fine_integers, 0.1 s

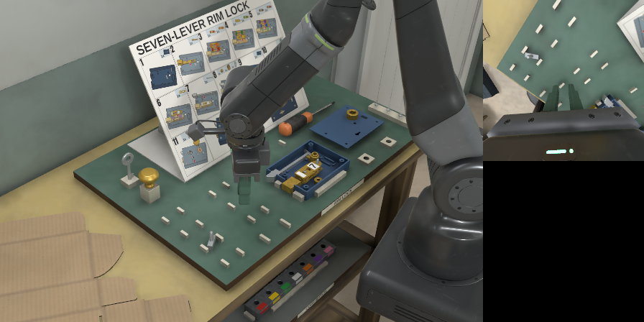R 427 88 909, -1 -1 -100, 59 -81 0, 19. Base. Camera -36 885 1694, 40 -68 -61, -85 -52 2
42741,8833,90854,29797,9756,-140,1853,0,0,0

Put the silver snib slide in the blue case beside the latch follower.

43567,14191,90743,30515,7469,-46,1854,0,-6,0
